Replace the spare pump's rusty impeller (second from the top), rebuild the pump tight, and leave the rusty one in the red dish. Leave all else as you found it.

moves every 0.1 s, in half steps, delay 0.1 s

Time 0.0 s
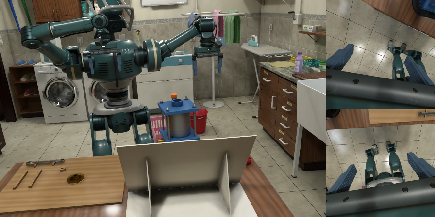C519 R435567571500600500402500478110e360523570 L550579586500600500403500477110e555527661

hold
R500502500 L500502500
Re500494497 Le503494500
Re499488496 Le506488500
Re497482494 Le506482500
Re496480493 Le506480500
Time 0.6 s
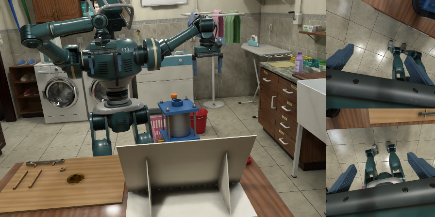C519 R435567571500600500402500478110e360521569 L550579586500600500403500477110e556526661

Re497478491 Le507478499
R500500500e499480493 Le506478500
Re499484496 L500500500e504482499
R500498500e500488497 L500498500e503488500
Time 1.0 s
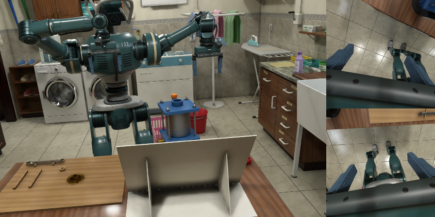C519 R435567571500600500402500478110e360517568 L549579586500600500403500477110e557521661

hold
hold
hold
hold
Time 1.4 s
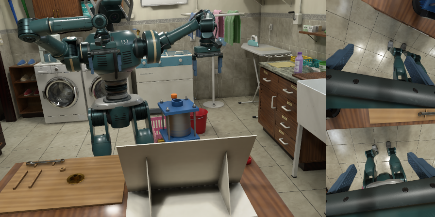C519 R435567571500600500402500478110e360515568 L549579586499600500403499477110e557520661

B501501501
B504505503
B510511508
B517518513
B523525518
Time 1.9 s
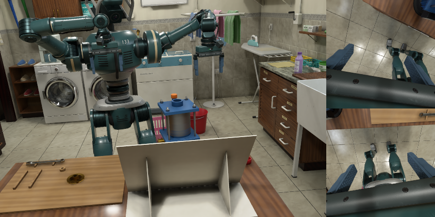C519 R437567570500600500403500477110e363515565 L552579587500600500403500476110e560520661

B526529520
B529532522
B530534524
B530534525
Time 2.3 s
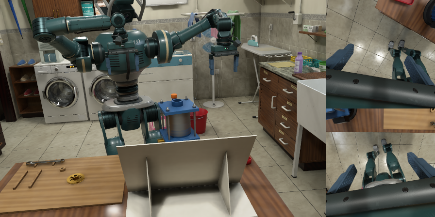C519 R458567562500600500404500471110e383515554 L571579586500600500405500470110e574520661

B528532523
B526529520
B522524517
B516517513
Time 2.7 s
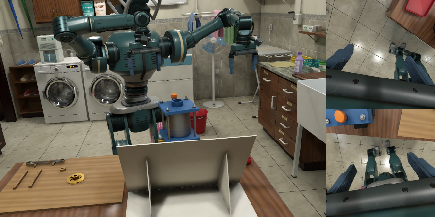C519 R481567556500600500407500465110e408515542 L593579587499600500407499464110e590520663

B510511508
hold
hold
R497500500
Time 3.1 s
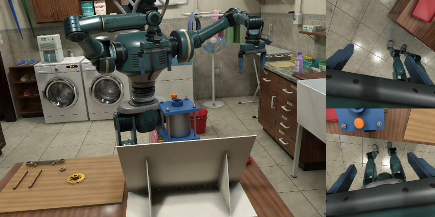C519 R491567554500600500407500462110e417515538 L601579588499600500408499461110e596520663

hold
hold
hold
L500500500
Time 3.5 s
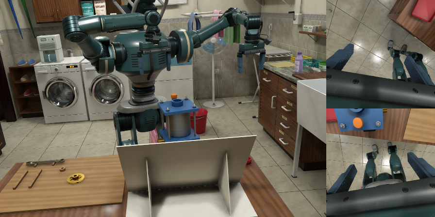C519 R490567554500600500407500462110e417515538 L601579588500600500408499461110e596520663

hold
hold
R506502494500522500460
R510502487500548500500
R513504482500574500500
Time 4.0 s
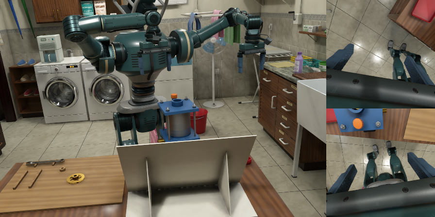C519 R490567553500600500405500468107e417515538 L601579588500600500408499461110e596520663

R517504478500590500500e511478512
R519504476500598500500e514476514
R519504476500600500500e515478513
R519506473500602500500e517480512
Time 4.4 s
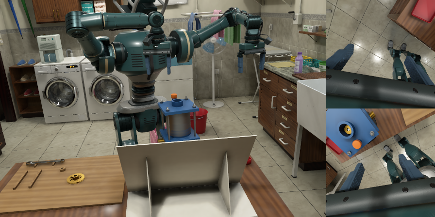C519 R494568549500600500405500530071e419511541 L601579588500600500408500461110e596520663

R520506475500598500500e518482513
R520506475500600500500e518482513
R519506476500600500500
R520506475497602500500
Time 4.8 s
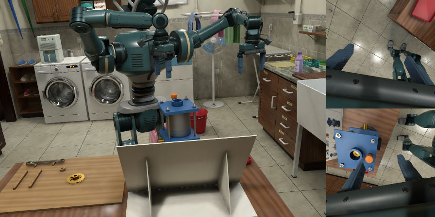C519 R498569543500600501452499588070e424507543 L601579588500600500408500461110e596520663

R519506476499600501500
R520504475500602500500e525482517
R519506473500602500500e527482519
R519506476500600500500e528484517
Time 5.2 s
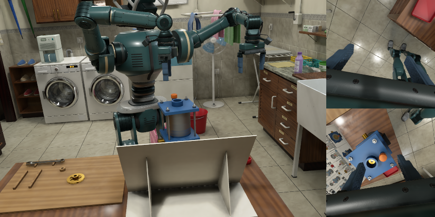C519 R502570537500600501527500596070e429504546 L601579588500600500408500461110e596520663

R519506476500600500500
R520506475499600501500
R520506475499602501500
R519506476500598500500
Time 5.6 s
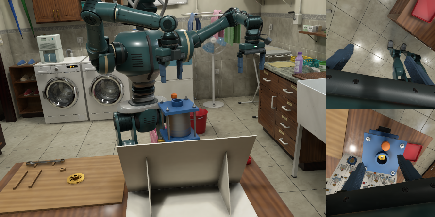C519 R506572532500600500586500552070e435501550 L601579588500600500408500461110e596519663

R516504476500588500500e524504505
R513504482499570501500e517506500
R509504489499548501500e510508496
R503502494500524500500e503506494
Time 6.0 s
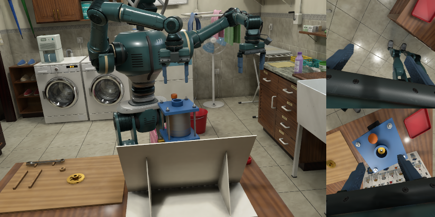C519 R510572527500600500599500489070e441501551 L601579588500600500408500461110e596520663

R501500499
hold
hold
R510506493500508500460
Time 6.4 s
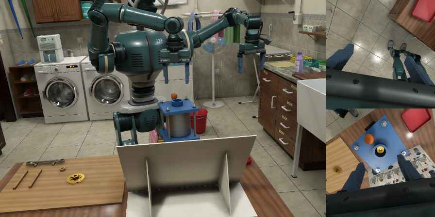C519 R510573526500600500598500478070e441502551 L601579588500600500408500461110e596519663

R520514486499518501460
R530522479499528501460e531530489
R539526474500534500464e537542484
R540528470500538500500
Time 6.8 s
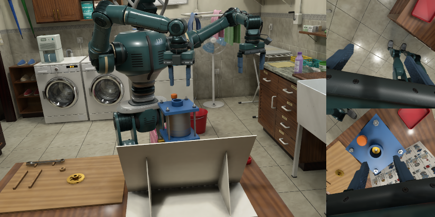C519 R514575524499600500594500466049e446506550 L601579588500600500408499461110e596520663

R540528472500538500500e547542494
R540524475500536500500e540546492
R536522477500536500500e537542498
R520526483499532499500e523530495
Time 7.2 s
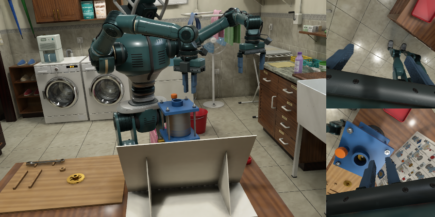C519 R523581517499600500581501441022e456515548 L601579588500600500408500461110e596519663

R506530494499526499500e503522489
R500526500500516500500e496516490
R500524500500508500500
R500514500
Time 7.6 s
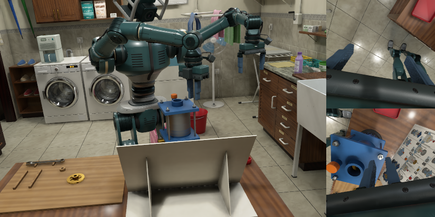C519 R525587515500600500568500427022e458521546 L601579588500600500408500461110e596520663

hold
hold
hold
R500512500500500500496
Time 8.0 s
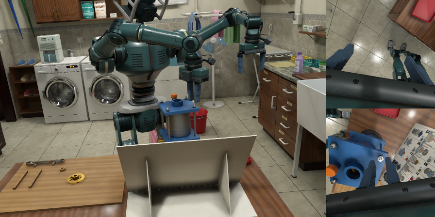C519 R525589516500600500567500426022e458521546 L601579588500600500408499461110e596520663

R500524500
R500530500
R499524499
R497514500
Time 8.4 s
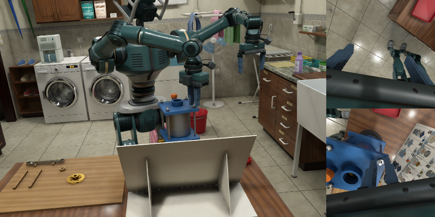C519 R525594515500600500567500426018e458523545 L601579588500600500408499461110e596520663

R500506500
hold
hold
R500500500500498500482
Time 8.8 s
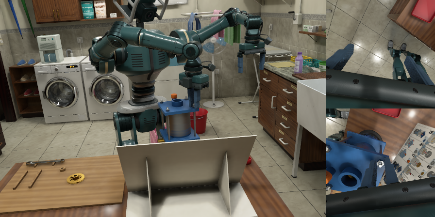C519 R525595515500600500567500426018e458524545 L601579588500600500408499461110e596520663

hold
hold
hold
R500500500500496500500
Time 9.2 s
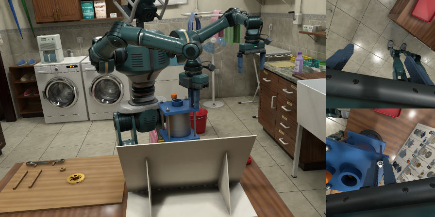C519 R525595516500600500568500426012e458524545 L601579588500600500408499461110e596520663

R500500500500476500500
R500498500499450499500
R500498500500422497500
R500498500500402497500
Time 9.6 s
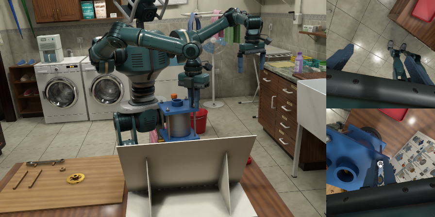C519 R525595516500600500585500447012e458524544 L601579588500600500408499461110e596520663

R500498500500392497500
R500498500500388497500
R500498500500390497500
R499498499500390497500
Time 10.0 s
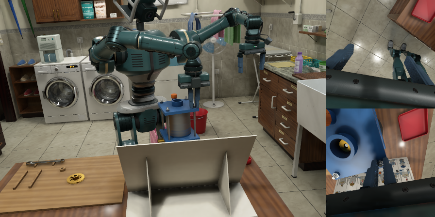C519 R525595516500600500597500525012e456528542 L601579588499600500408499461110e596520663

R499498499500392497500e496504496
R499498499500390497500
R499498499499388499500
R499498499499390499500
